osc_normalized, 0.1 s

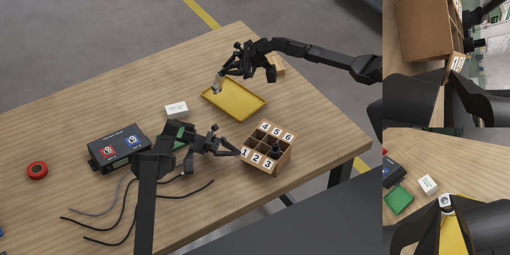R 647 -66 144, 47 64 -60, 80 -59 0, 13. L 386 35 60, -64 -72 -28, -53 15 83, 6. Camera -597 593 1357, 64 -27 -72, -44 -90 -5

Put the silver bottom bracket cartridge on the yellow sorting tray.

[0.027, -0.004, -0.012, 0.003, -0.004, -0.024, 0.75, 0.000, 0.000, 0.000, 0.000, 0.000, 0.000, 0.94]
